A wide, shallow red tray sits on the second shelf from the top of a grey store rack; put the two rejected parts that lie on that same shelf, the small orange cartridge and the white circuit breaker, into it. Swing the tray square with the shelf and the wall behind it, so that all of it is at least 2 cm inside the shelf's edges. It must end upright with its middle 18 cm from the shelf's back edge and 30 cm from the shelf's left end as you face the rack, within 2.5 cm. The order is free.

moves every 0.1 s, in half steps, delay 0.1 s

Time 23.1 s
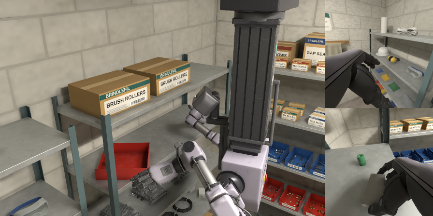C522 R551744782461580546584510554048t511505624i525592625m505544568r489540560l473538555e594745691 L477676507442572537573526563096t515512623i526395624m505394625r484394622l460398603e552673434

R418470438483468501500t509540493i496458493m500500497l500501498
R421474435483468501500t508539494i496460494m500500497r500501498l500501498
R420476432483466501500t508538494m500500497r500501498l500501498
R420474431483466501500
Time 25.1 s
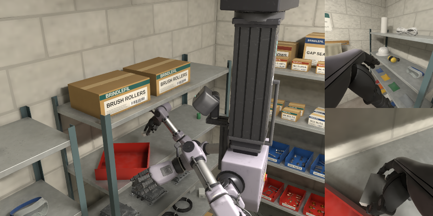C522 R463728707454580461476531592049t515504625i525592625m505545563r488543555l472540551e539734661 L477676507442572537573526563096t515512623i526395624m505394625r484394622l460398603e552673434

R431492415508466509500
R436502414507466511500t506542492i496457492
R436510412509466511500i496458493
R438516415511468514500
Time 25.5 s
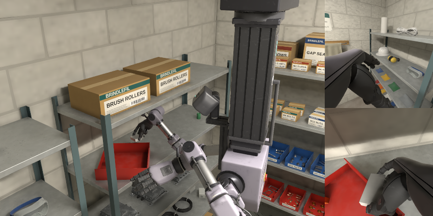C522 R451728691459579455455525586049t515504625i525592625m505545563r488543555l472540551e534734653 L477676507442572537573526563096t515512623i526395624m505394625r484394622l460398603e552673434

R439520417509468517500t505541493
R441532424509470519500
R445540432508472517500
R459538448506478514500
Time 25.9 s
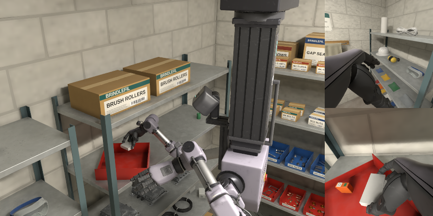C522 R436734673460578452432511573049t514504625i525592625m505545563r488543555l472540551e531738641 L477676507442572537573526563096t515512623i526395624m505394625r484394622l460398603e552673434

R471528464503484511500
R485516481502492507500
hold
hold
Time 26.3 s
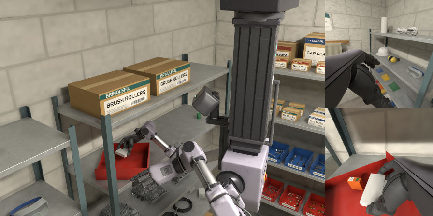C522 R432738667460577450426505568049t514504625i525592625m505545563r488543555l472540551e531741638 L477676507442572537573526563096t515512623i526395624m505394625r484394622l460398603e552673434

hold
hold
R497520497
R494542492
R495556490
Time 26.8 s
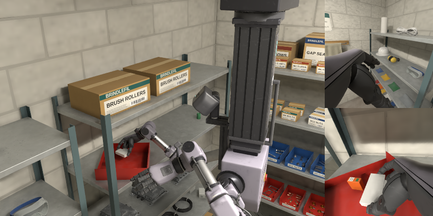C522 R432741667460577450427505568049t514504625i525592625m505545563r488543555l472540551e532743637 L477676507442572537573526563096t515512623i526395624m505394625r484394622l460398603e552673434

R494550492
R497542497
R499532498t505531497i497468497
R500518500t502511500i499489500
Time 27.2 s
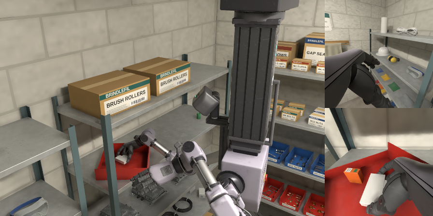C522 R431751666460577450427506568049t514504625i525592625m505545563r488543555l472540551e534746636 L477676507442572537573526563096t515512623i526395624m505394625r484394622l460398603e552673434

Rt500499500i500501500
hold
Ri500501500
Rt500501500
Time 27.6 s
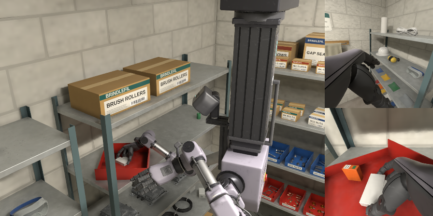C522 R431752665460577450427506568053t515502624i525594625m505545563r488543555l472540551e534747635 L477676507442572537573526563096t515512623i526395624m505394625r484394622l460398603e552673434

Rt500498500i500502500
Rt500492500i500506501m500499503r500499503l500499502
Rt500488499i501509500m500499506r500499505l501498505
Rt501492500i501505500r500499505l501498506
Rt501498500i500500499m500500506r500499505l500498505
Ri500498500m500500506r500499505l500499504
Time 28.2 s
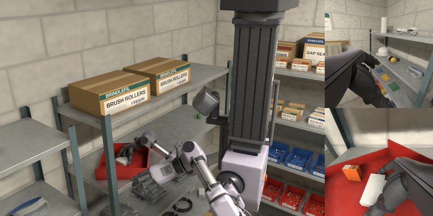C522 R431752666460577450427506568068t515490624i526603625m505544568r488542560l473538556e534747635 L477676507442572537573526563096t515512623i526395624m505394625r484394622l460398603e552673434

Ri500498500r500499504
Rm500500503r500499503
Rr500499502
R500496500
R501474502500502500500
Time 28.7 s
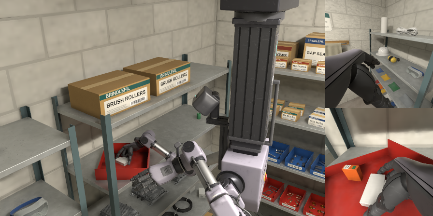C522 R431752666460577450427506568065t515492624i525600625m505544574r489540566l473537559e534747635 L477676507442572537573526563096t515512623i526395624m505394625r484394622l460398603e552673434

R507448506499506502500
R522434519498518506500
R536438532498528508500
R543446544498534508500
